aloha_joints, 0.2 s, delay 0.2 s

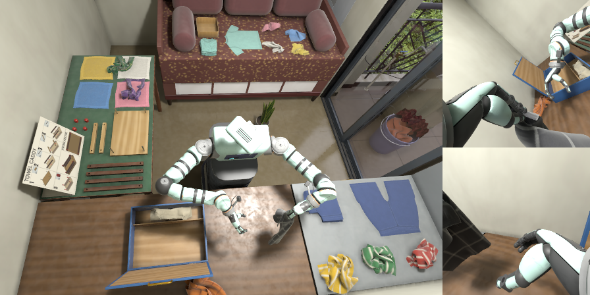R joints 103 71 -74 126 73 -55 131, 519 -34 267, 5 71 -70, 100 -6 0, 60, tips 13 3 104, 18 76 105, 3 75 105. L joints 89 59 -14 94 132 -103 29, 526 149 445, 18 -31 -94, -44 82 -35, 0, tips 9 -33 104, 20 -37 104, 3 -43 105. Torso joints 163. Base. Camera 720 -303 1580, -44 13 -89, 10 99 9
[1.551, 1.030, -0.246, 1.643, 2.297, -1.805, 0.511, 0.00, 0.009, -0.033, 0.104, 0.020, -0.037, 0.104, 0.003, -0.043, 0.105, 1.789, 1.236, -1.287, 2.194, 1.277, -0.953, 2.282, 0.75, 0.013, 0.003, 0.104, 0.018, 0.076, 0.105, 0.003, 0.075, 0.105, 0.163, 0.000, 0.000, 0.000]

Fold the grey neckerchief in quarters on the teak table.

[1.549, 0.981, -0.190, 1.543, 2.445, -1.870, 0.297, 0.00, 0.014, -0.049, 0.098, 0.016, -0.029, 0.100, 0.004, -0.036, 0.102, 1.772, 1.233, -1.288, 2.207, 1.248, -0.956, 2.303, 0.75, 0.013, 0.003, 0.104, 0.018, 0.075, 0.105, 0.003, 0.075, 0.105, 0.163, 0.000, 0.000, 0.000]
